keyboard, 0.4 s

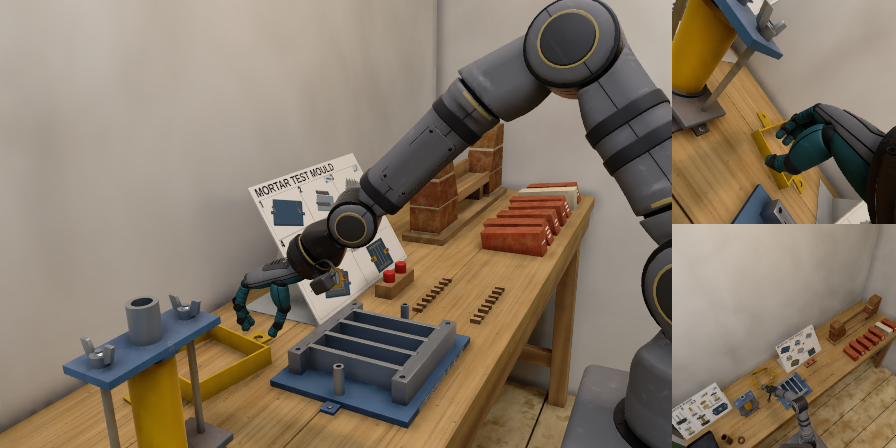R -122 363 732, -19 98 8, -94 -20 28, 25, tips 13 20 105, 18 58 105, 4 58 105. Base. Camera 508, -1 29 96, 100 4 0

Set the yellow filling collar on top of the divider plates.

> a39 f28 w53 k4 e15 l3 x1
